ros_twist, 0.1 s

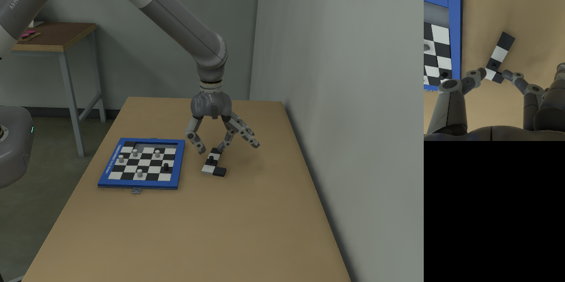R 636 0 66, 3 -1 -100, 98 -17 3, 34, tips 0 -29 176, 30 124 157, 0 28 178, -30 124 157. Base. Camera 344 -804 588, 29 81 -51, 94 -33 3

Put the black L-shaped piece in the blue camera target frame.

twist: {linear: {x: -0.003, y: -0.002, z: -0.002}, angular: {x: 0.00, y: 0.00, z: 0.00}}
gripper: {position: 0.031}
thumb: {thumb_x: 0.000, thumb_y: 0.024, thumb_z: 0.000}
index: {index_x: 0.000, index_y: 0.000, index_z: 0.000}
middle: {middle_x: 0.000, middle_y: -0.020, middle_z: 0.000}
ring: {ring_x: 0.000, ring_y: 0.000, ring_z: 0.000}
cmd_vel: {linear: {x: 0.000, y: 0.000}, angular: {z: 0.00}}
